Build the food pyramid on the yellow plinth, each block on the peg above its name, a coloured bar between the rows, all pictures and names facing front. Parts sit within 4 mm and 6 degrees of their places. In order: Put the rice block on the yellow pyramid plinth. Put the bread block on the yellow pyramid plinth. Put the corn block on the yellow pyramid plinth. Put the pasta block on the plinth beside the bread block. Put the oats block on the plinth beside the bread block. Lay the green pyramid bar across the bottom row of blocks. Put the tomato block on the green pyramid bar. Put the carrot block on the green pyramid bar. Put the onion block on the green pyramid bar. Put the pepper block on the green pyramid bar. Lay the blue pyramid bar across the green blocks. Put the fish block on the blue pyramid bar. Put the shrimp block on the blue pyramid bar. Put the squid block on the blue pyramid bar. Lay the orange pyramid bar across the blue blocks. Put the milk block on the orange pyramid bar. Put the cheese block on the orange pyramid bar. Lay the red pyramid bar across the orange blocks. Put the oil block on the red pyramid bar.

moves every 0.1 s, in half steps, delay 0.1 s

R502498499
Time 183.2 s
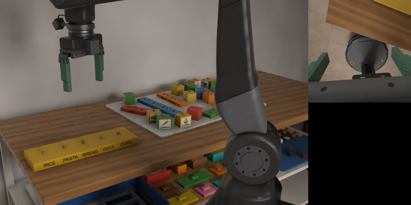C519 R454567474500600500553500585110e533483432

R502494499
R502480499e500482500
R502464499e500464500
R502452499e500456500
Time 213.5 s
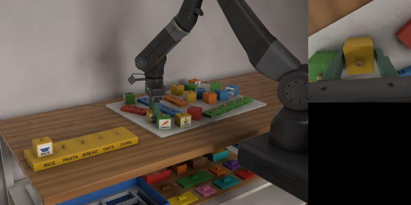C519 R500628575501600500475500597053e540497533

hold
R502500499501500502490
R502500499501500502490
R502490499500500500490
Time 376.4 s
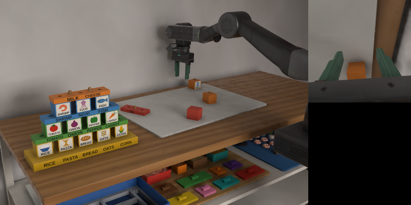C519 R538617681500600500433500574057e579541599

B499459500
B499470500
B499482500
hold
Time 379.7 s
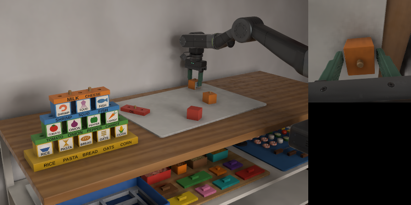C519 R553629691500600499433501575057e595547612

R501498497500500500460
R502498499500500500460
R503498498500500500460
R503498498500500500490
R502498499500500500490
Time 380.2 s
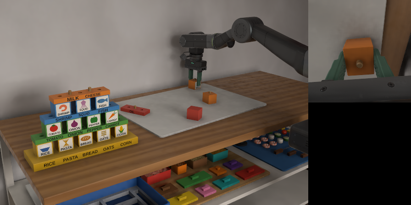C519 R553629691500600499433501575043e595547612

R499488496500500500490
R499472491
R495456477
R486450457
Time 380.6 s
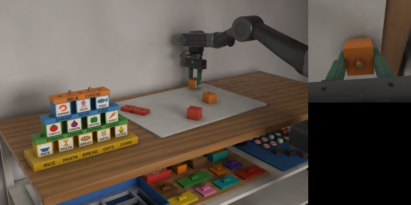C519 R552626690500600499433501575043e595545611

R475448433500502500500
R468448414
R463450400500502500500
R462454394500502500500
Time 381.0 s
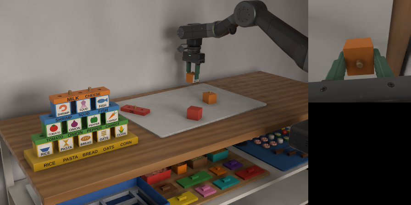C519 R547616677500600499434501575043e594528602

R460458390500502500500
R458460389500504500500
R460460388
R461462389500502500500
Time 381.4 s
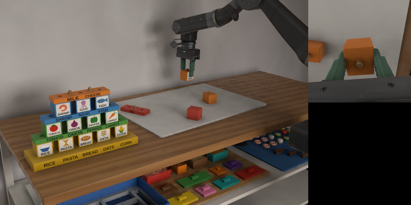C519 R538607653500600500436500577043e592511587

R460462390
R460462390497504499500
R460460390
R460462390500502500500
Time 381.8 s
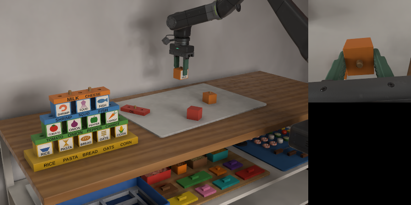C519 R528598628500600500437500578043e591501572

R460462388500502500500
R460462388500504500500
R460460390
R461462392498502501500
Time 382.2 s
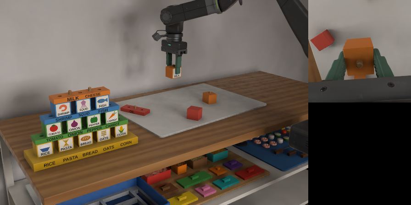C519 R519590604500600500439500579043e591495557

R461460392498504501500
R461462389
R461462389500502500500
R460460390
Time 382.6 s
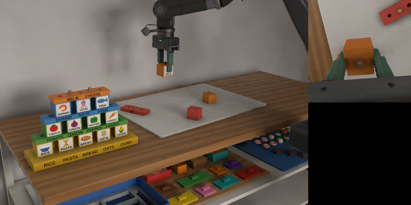C519 R509582579500600500441500581043e590493545

R460462390498502501500
R461462389498504501500
R461462389
R461462389500502500500
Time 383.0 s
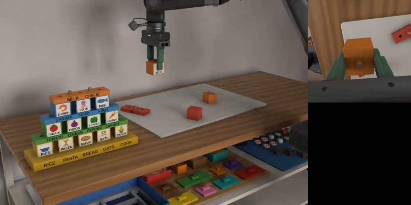C519 R500574555500600500443500582043e588493534

R462464394500502500500
R463464400500502500500
R469470413
R478476433498502501500
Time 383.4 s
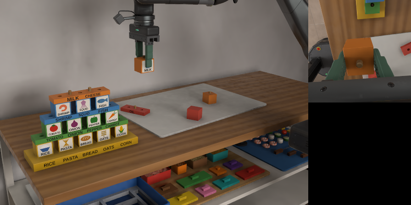C519 R491566531500600500444500583043e583498523

R488484460
R497492485
hold
R503498501
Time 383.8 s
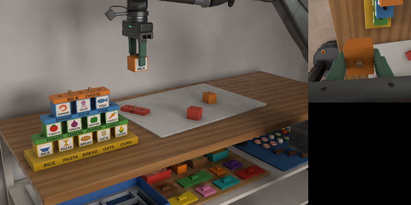C519 R487563521500600500445500583043e580502518

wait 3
R504498502
hold
hold
R503498501
hold
B500501500
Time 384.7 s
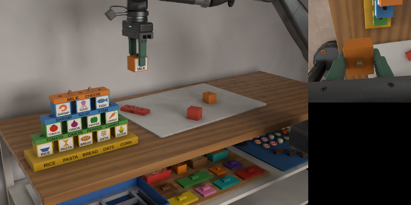C519 R487563521500600500445500583043e580502518

B500507500
B501519500
B502533500
B502544500
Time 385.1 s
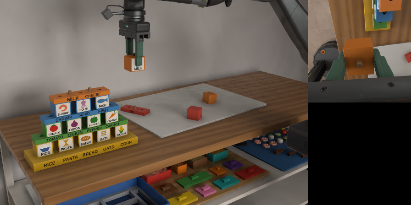C519 R483563519500600499445500583043e577502516

R499500498 B502551500
B502555500
B502556500
B502554500
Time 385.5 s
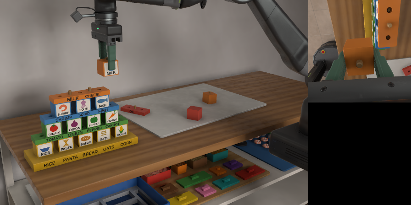C519 R462563507500600500445500583043e558502505

B502547500
B502538500
B502526500
B501513500
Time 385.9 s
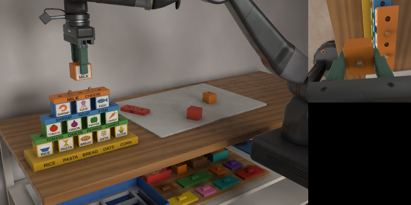C519 R446563496500600500445500583043e540502494

hold
hold
hold
hold
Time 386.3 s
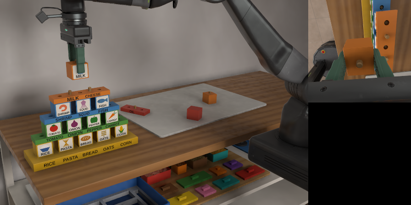C519 R445563496500600499445500583043e538501493

hold
hold
hold
R494506516
R482516531
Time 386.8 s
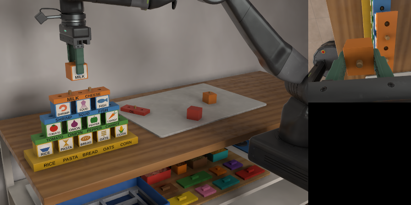C519 R444563496500600500445500583043e537502492

R470526549498502501500
R463532557
R471538550
R481538534
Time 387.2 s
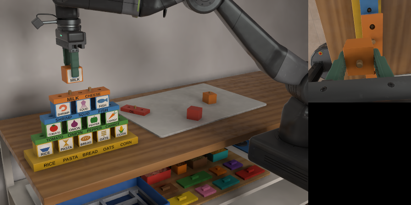C519 R438569505500600499446501584043e531510497

R492522517
hold
hold
hold
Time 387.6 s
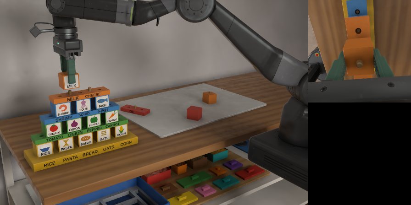C519 R435574510500600499445501584043e527514499

hold
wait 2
R506498498
hold
hold
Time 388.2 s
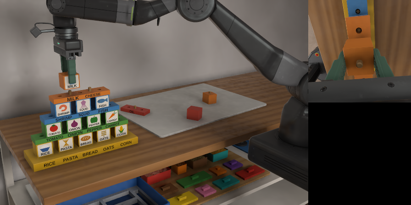C519 R435574510500600499445501584043e528514499

hold
R503502501
R503508501
hold
R503500498
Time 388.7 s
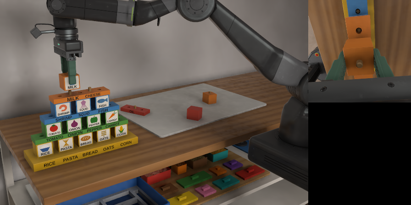C519 R435575510500600499445501584043e528514499

hold
hold
R503500501
R501502502
